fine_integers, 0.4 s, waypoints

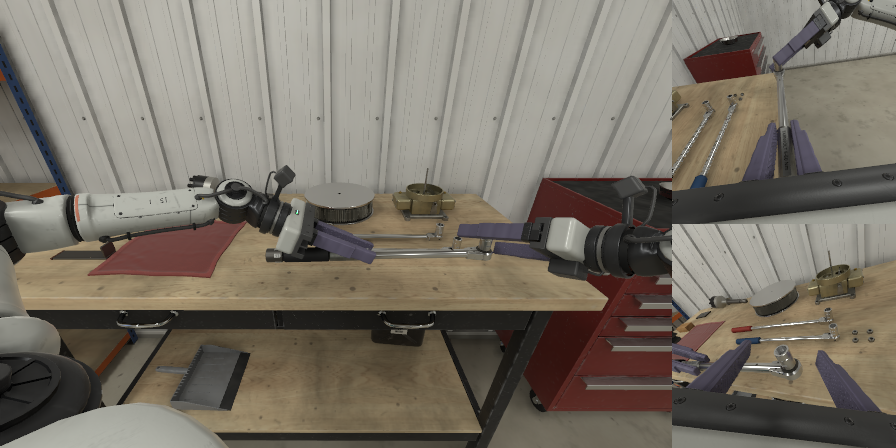R 659 188 152, 26 88 -39, 76 -44 -49, 100. L 492 340 132, 66 -62 -41, -68 -73 0, 21. Camera 135 65 420, 63 63 -45, 71 -71 0
65915,18762,15227,-19374,-7380,-8308,10024,49180,33983,13212,21875,-8643,14069,2146

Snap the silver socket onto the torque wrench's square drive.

66011,19038,14225,-18024,-2316,-5941,10024,49114,33945,13505,21793,-8619,14174,40
